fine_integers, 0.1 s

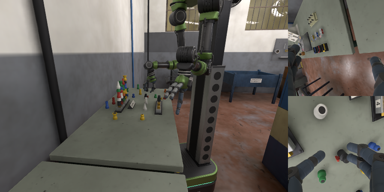R 336 -223 109, 25 -16 -96, 80 -52 29, 40, tips 0 -29 145, 12 28 147, -12 28 146. L 405 523 242, 52 49 -70, -51 -47 -72, 126, tips 0 75 145, 12 -74 147, -12 -74 147. Base. Camera 658 1074 462, -20 -93 -29, -98 21 0
33623,-22346,10922,25209,13729,2025,4005,0,-2918,14521,1151,2826,14678,-1152,2769,14628,40522,52323,24215,-21799,9543,-3949,12610,0,7518,14543,1152,-7409,14653,-1151,-7409,14653,0,0,0

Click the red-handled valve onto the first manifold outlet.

34231,-24674,10873,27494,8966,1161,4029,0,-2905,14480,1151,2814,14685,-1151,2865,14662,40514,52316,24221,-21785,9535,-3953,12610,0,7519,14543,1152,-7410,14652,-1151,-7410,14652,6,7,2
